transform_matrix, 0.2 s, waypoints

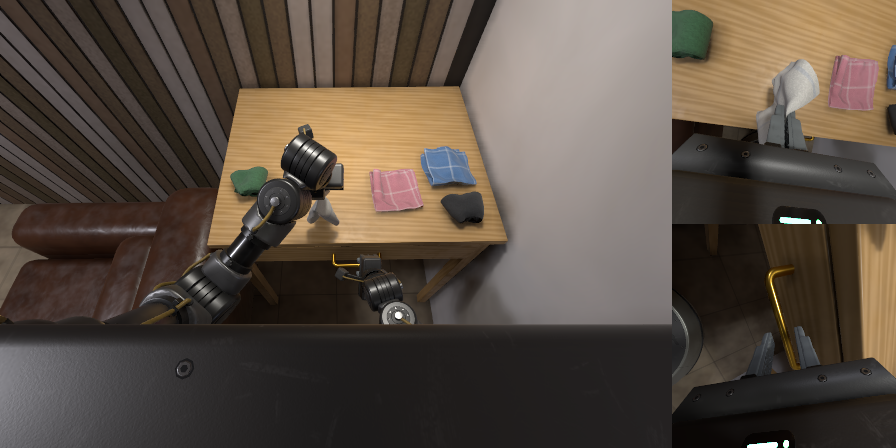R 410 -73 751, 57 15 -81, 82 -4 57, 30. L 526 35 996, 41 -5 -91, -3 -100 4, 2. Base. Head 0 62. Camera 115 0 1577, 47 0 -88, 0 -100 0
right matrix: -0.057 0.820 0.569 0.410 0.988 -0.037 0.152 -0.073 0.146 0.571 -0.808 0.751; gripper: 0.030
left matrix: 0.913 -0.027 0.406 0.526 -0.007 -0.999 -0.051 0.035 0.407 0.043 -0.912 0.996; gripper: 0.002
base: 0.000 0.000 0.000
head: 0.000 1.082

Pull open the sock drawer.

right matrix: -0.056 0.820 0.569 0.414 0.988 -0.038 0.152 -0.072 0.146 0.571 -0.808 0.746
left matrix: 0.913 -0.027 0.406 0.525 -0.007 -0.999 -0.051 0.035 0.407 0.043 -0.912 0.996; gripper: 0.000
